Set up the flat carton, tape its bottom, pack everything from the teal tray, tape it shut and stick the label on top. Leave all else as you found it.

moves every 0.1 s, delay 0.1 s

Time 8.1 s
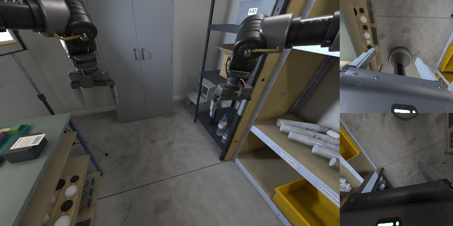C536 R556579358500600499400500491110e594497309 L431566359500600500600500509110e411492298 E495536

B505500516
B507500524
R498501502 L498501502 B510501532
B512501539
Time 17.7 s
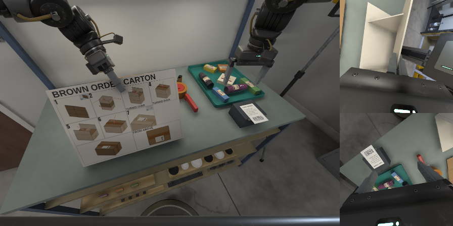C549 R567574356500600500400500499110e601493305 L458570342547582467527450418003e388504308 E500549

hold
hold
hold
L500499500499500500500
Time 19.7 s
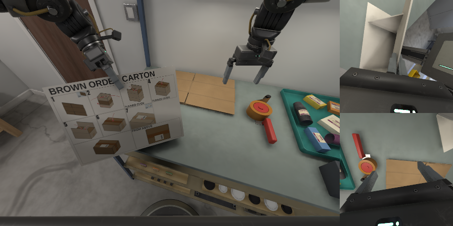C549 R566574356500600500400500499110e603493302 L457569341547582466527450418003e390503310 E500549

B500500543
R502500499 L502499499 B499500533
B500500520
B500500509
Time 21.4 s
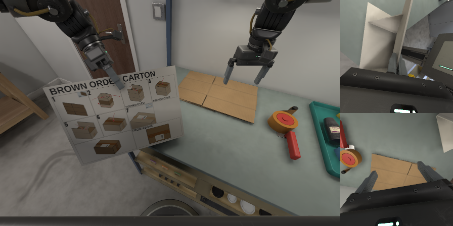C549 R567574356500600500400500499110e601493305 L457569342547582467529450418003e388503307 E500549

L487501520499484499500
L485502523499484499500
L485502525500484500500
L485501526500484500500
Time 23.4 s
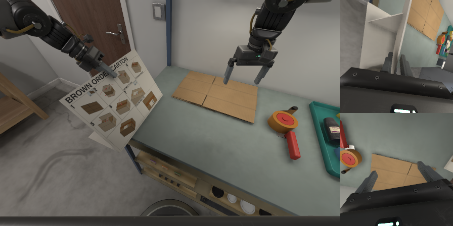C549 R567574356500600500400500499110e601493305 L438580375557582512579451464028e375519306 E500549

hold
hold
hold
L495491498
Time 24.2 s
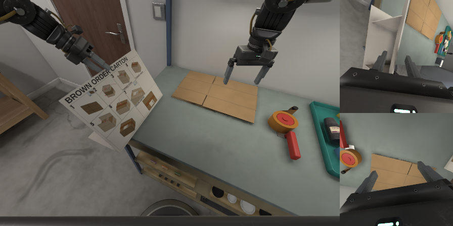C549 R567574356500600500400500499110e601493304 L430569373557582512579450464050e373515303 E500549

L488482497
hold
hold
hold
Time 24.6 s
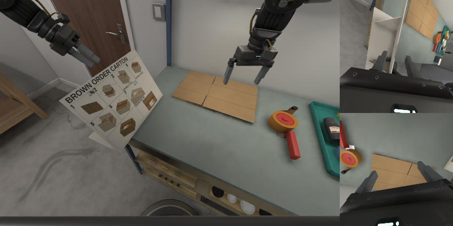C549 R567574356500600500400500499110e601493304 L426563372557582512579450464050e373509299 E500549

L498494509504507506500
L496488519508515512500
L497485525511519516500
L497486526512519516500
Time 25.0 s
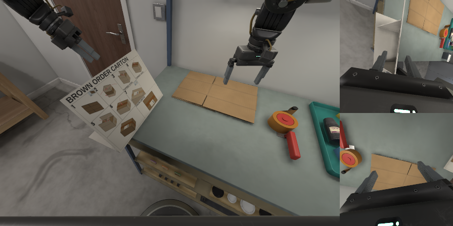C548 R567574356500600500400500499110e601493305 L425560378550586511578461450050e381505303 E500549

L495486526512519516500e549485518
L493486524512519516500e547490518
L494487523512519515500e543494515
L495487522512517514500e535495511
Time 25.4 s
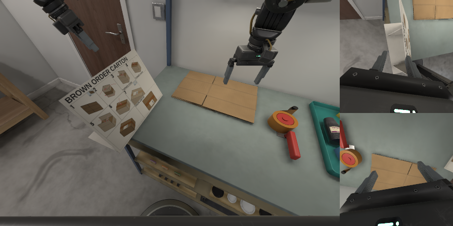C549 R567574356500600500400500499110e601493305 L422554387533593515566488426050e400497310 E500549

L498492514507511509500e521497505
L500496506503504504500e508498501
hold
hold
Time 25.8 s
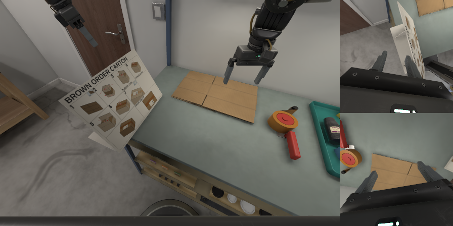C549 R567574356500600500400500499110e601493304 L422551392525595519557501418050e409496313 E500549

hold
L500500500
B500500499
B501500492
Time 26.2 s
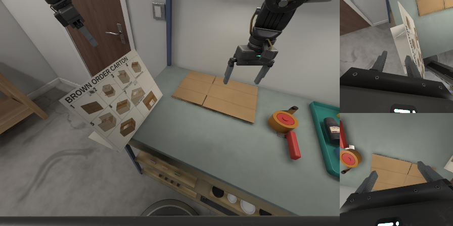C549 R567574356500600500400500499110e601493304 L422551392525595519557501418050e410496312 E500549

B502500478
R501500500 L501500501 B502500461
R503501500 L504500501500501501500 B503500447
R505501499 B504500437
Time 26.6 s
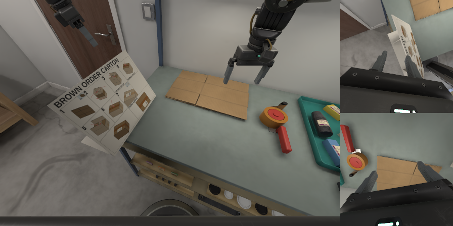C549 R567574356500600500400500499110e600493306 L422551393526595519557501418050e409496311 E500549

L504499500 B505500430
B505500427
B505500429
B505500435
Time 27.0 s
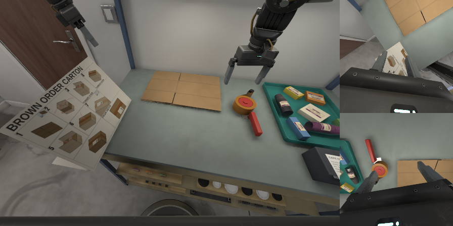C549 R567574356500600500400500499110e601493304 L422551393525595519556502417050e410496313 E500549

B504500444
B503500457
L498499499 B502500472
R497499500 B501500488
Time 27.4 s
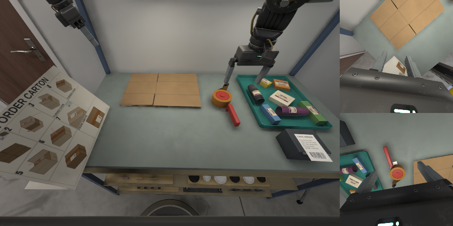C549 R567574356500600500400500499110e601493304 L422551393525595519556502417050e410496313 E500549

L496500498
hold
hold
hold
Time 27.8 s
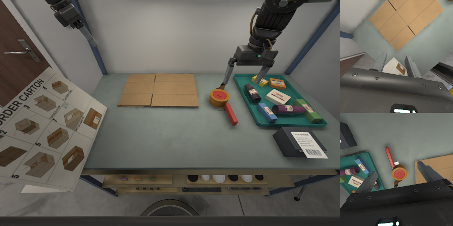C549 R567574356500600500400500499110e602493304 L422551392525595519556502417050e410496313 E500549

hold
hold
L499500500
hold
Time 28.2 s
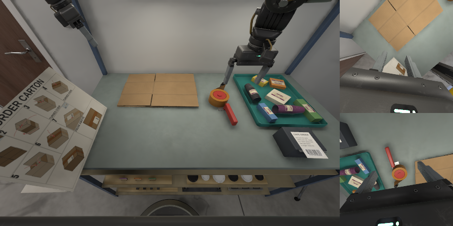C549 R567574356500600500400500499110e601493304 L422551392525595519556502417050e410496312 E500549

hold
hold
R495513515505488499480 L499522507504505503489e489512505
R489525530511476498460 L496544513507510507479e478525508
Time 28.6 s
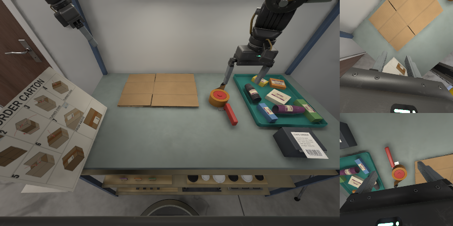C549 R567574357500600500400500498110e601493305 L421552393525595519556503417050e410496313 E500549

R484532539513470497460e495523519 L493557517509512509500e473533511
R483532540513469496460e496526520 L493555518509512509480e477532509
R485532539513469495467e496529520 L495554517509512509500
R487530537514470493460e493526518 L497552515509512510491
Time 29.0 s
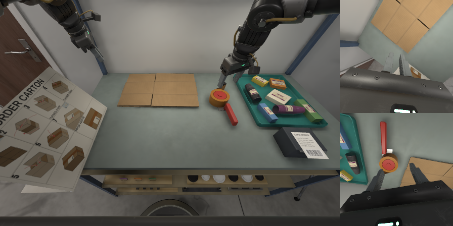C549 R560589374501598520412510453058e598503313 L419577400516595528537521409017e400510317 E500549

R487530536514470492471e489523517 L497553515508512510500
R485530537514470490466e487521516 L496554516508512510494e495533511
R485531539514471489500e489529517 L494555517507512511500
R485531539514471487485e491537518 L494555517507512511500
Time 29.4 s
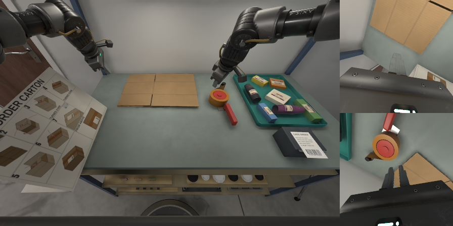C549 R555600387501593536437529428009e594511319 L418596406509593536520533408000e397520320 E500549

R486531538514472486500e491540517 L495554516507512511500e503537510
R486530537514473485500e487537515 L497550515507511511500e504537509
R486530537514474484500e483532513 L497532509505507507500
R486527536513475483500e483534512 L499513504502503503500
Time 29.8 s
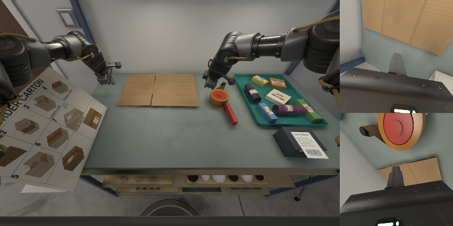C549 R549612403501585553476552418000e589525326 L416617412501590543499543410000e399534324 E500549

R491517522509484488500
R497506508
hold
hold
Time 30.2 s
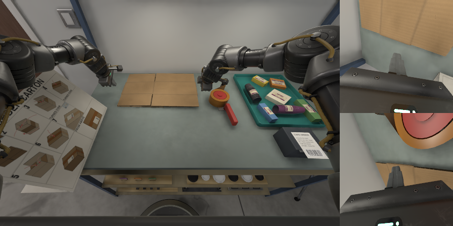C549 R546618410501579561499561421000e584534329 L415619413501590544498544410000e400537325 E500549

hold
R500517500 L501517500
R500532500 L502532500
R500536500 L503536500
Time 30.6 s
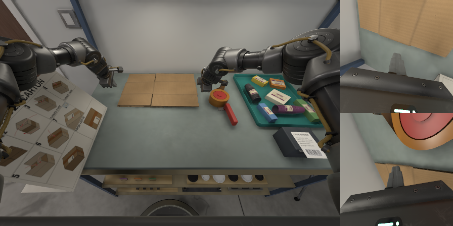C548 R546622411501579561499561421000e584536330 L416623413501590544498544410000e400538326 E500549

R499526501 L502528501
R498517499 L503518500
R496509499 L504511499
R494504499e498508500 L506505499
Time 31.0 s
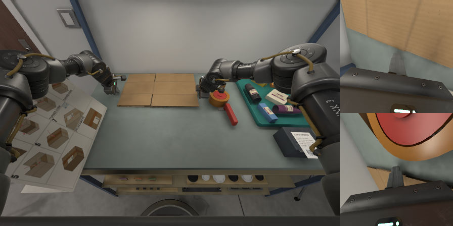C549 R545632410501579561499561421000e583544330 L417633413501590543498543410000e402546327 E500549

R492501500e498508500 L505504500
R492500500 L503501500
R493500500 L501500500
R495499500
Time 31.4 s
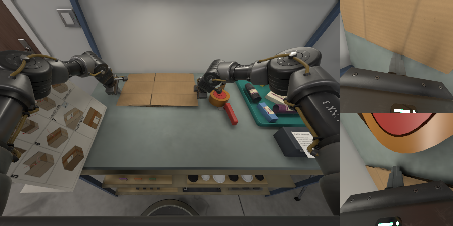C549 R543632410502579561499561421000e581546330 L418634413501590544498544410000e403547327 E500549

hold
hold
hold
R496495500
R495490500
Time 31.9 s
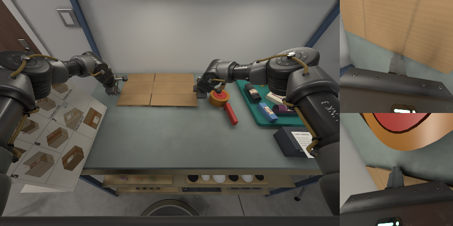C549 R542632411502579561499561421000e581547331 L418634413500590544498544410000e403547327 E500549

R494482500
R493477499
R491472500
R488471500
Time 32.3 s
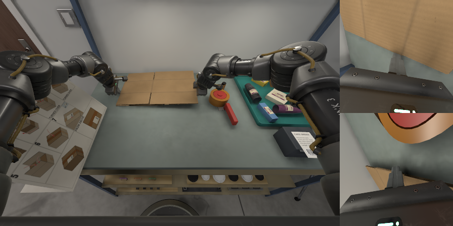C549 R542625411503579561499562421000e581543330 L417634413500590544498544410000e403547327 E500549

R485470500
R483471499e492480499
R480470499e490479499 L506500500500501497500
R477469499e488481499 L508500500500501495500
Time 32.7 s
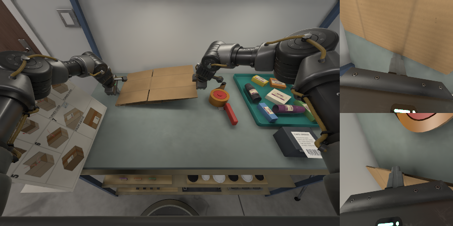C549 R539614411504579562499562421000e579536330 L416634413499590544498544410000e403547327 E500549

R472469500e485482498 L508499500500501493500
R470467500 L508499500500501491500
R467466501500499502500 L505499500500501489500
R463467500 L504498500500501487500
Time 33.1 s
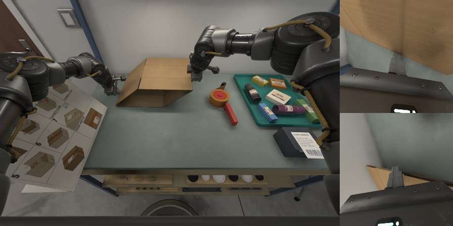C549 R530601411502579562499562421000e573528330 L417635413506590544502543410000e400548326 E500549

R458471500 L504498500500501487500
R454475500 L504498501500501488500
R452481501 L504499500500501488500
R452487501 L504498501500501489500
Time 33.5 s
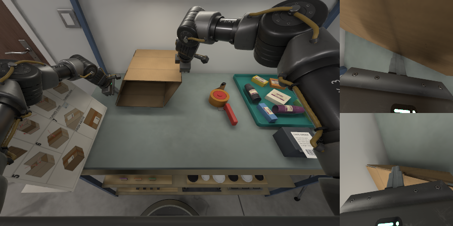C549 R514589411502579562498562421000e559523329 L418634413521588543509542410000e395551324 E500549

R457493500 L503499501500501490500
R466498500 L502499501500501492500
R491503500 L502499500500500498500
R518507499e519496503 L502499500500500504500
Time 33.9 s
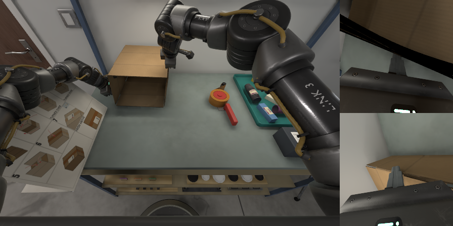C548 R500585412501578562498562422000e543524327 L418634413531585543513541410000e393553323 E500549

R541514499e543496507 L503500501500500509500
R552520499e553500507 L503500501500500511500
R552528499 L503500501501500512500
R548533499 L503501500501501513500
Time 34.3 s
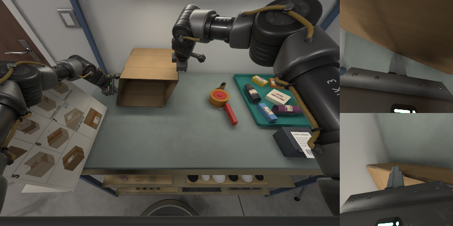C549 R517591411501578562498562422000e561523329 L418634413518588544507543410000e395550324 E500549

R542538499 L502501500500501512500
R537541499 L503501500500500511500
R535540499 L503501501500500509500
R535536499e530517499 L503500501500501507500
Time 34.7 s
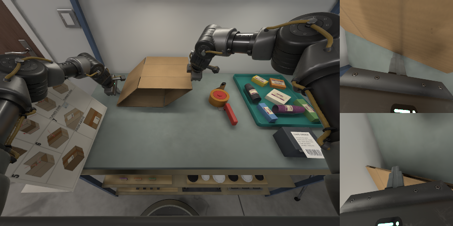C549 R532604411502578562498562422000e574529330 L418634413505590544501544410000e399549326 E500549

R537523499 L501499500500501504500
R538508499 L498494500
R532487498 L493479499e495482498
R523468499 L490462499e492473496
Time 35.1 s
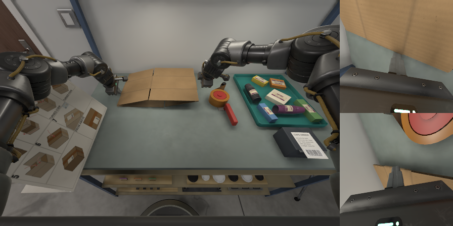C549 R549611410501579562498562421000e589533327 L417632413501590544498544410000e401546326 E500549

R511453499 L492449499e494465495
R504449498 L496445499e497466494
R500447500 L500440501
R500457500 L500447499
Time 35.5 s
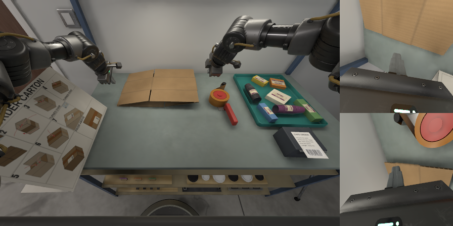C549 R552593410501579562499562421000e592523324 L416612413501590544498544410000e399534325 E500549

R500474500 L500465500
hold
hold
L500501501
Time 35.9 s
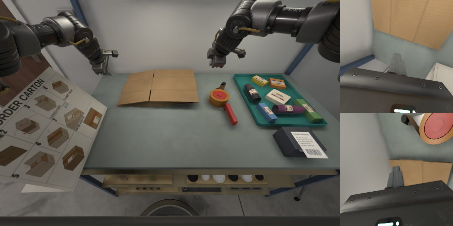C548 R552584410501579562499562421000e591517323 L416600413501590544498544410000e400526323 E500549

hold
L504499489
L512500473
L517500460
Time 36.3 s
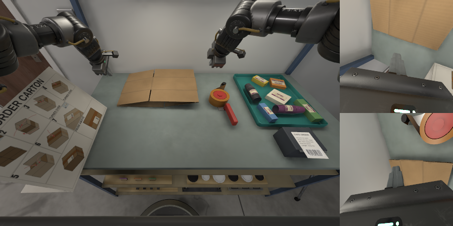C549 R552584410501579562498562421000e591517322 L418601408501590544498544410000e396524321 E500549

L519500455e476486484
L515499464e484489488
L508500482
hold
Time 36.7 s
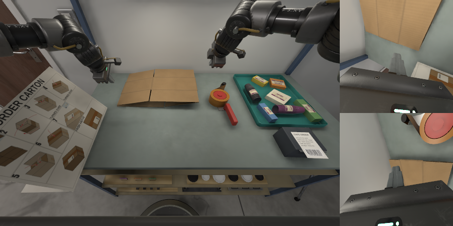C548 R552584410501579562499562421000e591517323 L423600395501589545498545411000e389521317 E500549

hold
L500500500
R500499500
R500496499e498494500 L501496499e501497501
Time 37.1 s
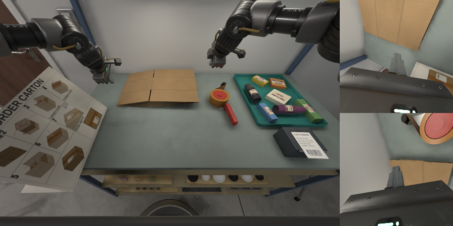C549 R552584410501579562499562421000e591517322 L424600395501590544498544410000e389520316 E500549

R500491500e499488500 L500491500e501492501
R500485500e499483500 L500485500e501485501
R501480499e500480500 L500480500e500480500
R501474499e500477499 L500475499e501477500
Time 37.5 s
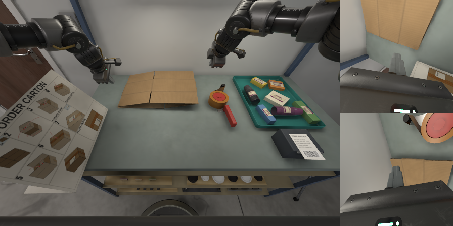C549 R552584410501579562499562421000e591518322 L424600395501590544498544410000e389521316 E500549

R501473499e499477499 L500473499e501476499
R500477500e499480500 L500477499e500479500
R500480500e499480501 L500479500e500480501
R500480500e500479501 L500480501e500480501
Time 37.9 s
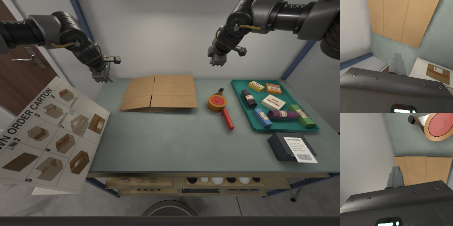C549 R552582410501579562498562421000e590516322 L424599395501590544498544410000e389520316 E500549

R500478500e500478500 L500478501e501478501
R500479500e500479500 L500479500e501479500
R500480500e499480500 L500480499e500480500
R500479500e500480500 L500479499e500480500
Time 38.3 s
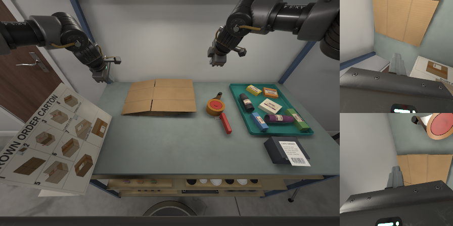C549 R552582410501579562499562421000e590517322 L424599395501590544498544410000e389521316 E500549

R500480500e500480500 L500480500e500480500
R500480500e500480500 L500479500e500480500
R500482499e500481500 L500481500e500481501
R500480499e500480500 L500480500e500480500
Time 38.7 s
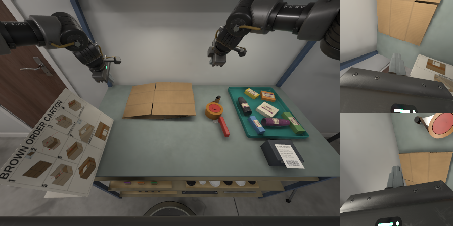C549 R552582410501579562499562421000e590517322 L424599395501590544498544410000e389520316 E500549

R500480500e500480500 L500481500e500480501
R500479500e500479500 L500479500e500479500
R500479500e500480500 L500479499e500479500
R500481500e500481500 L500481499e500481500
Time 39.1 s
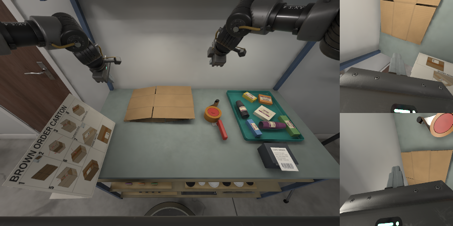C549 R552582410501579562499562421000e590516322 L424599395501590544498544410000e389520316 E500549

R500486500e500483501 L500486500e500484501
R500492499e500489501 L500492500e500489502
Le500496501
hold
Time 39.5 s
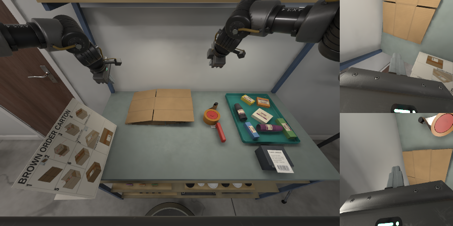C549 R552584410501579562499562421000e590517323 L424601395501590544498544410000e389521316 E500549

hold
hold
hold
B500500501
B500500511
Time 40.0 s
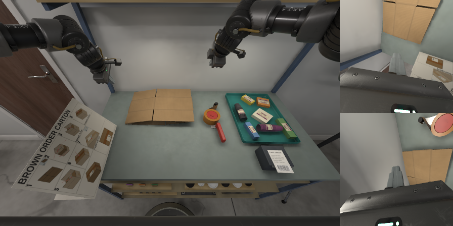C549 R552584410501579562499562421000e591517322 L424601395501590544498544410000e389521316 E500549

B500500528
R497500501 L497500500 B500500543
B500500546
L495500499 B500500538
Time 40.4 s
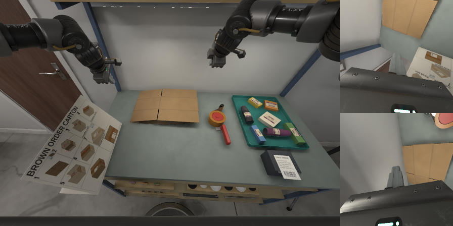C549 R551584411501579562498562421000e588517324 L423600395501590544498544410000e386521314 E500549

B500500521
R505500499 L505498499
R509500499 L508498500
hold
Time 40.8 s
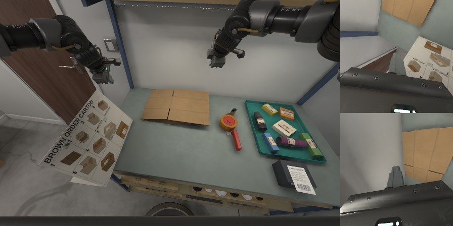C549 R552584411501579562499562421000e592517323 L424601395502590544498544410000e390521316 E500549

hold
hold
hold
hold
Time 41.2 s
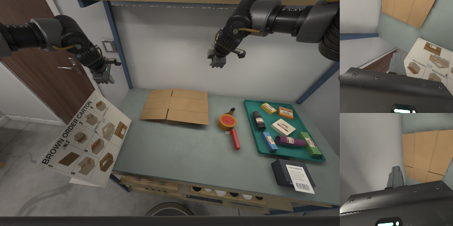C549 R552584410501579562499562421000e591517322 L424601395501590544498544410000e389521316 E500549

hold
hold
hold
R502501487497505504510 L518514495504503498510
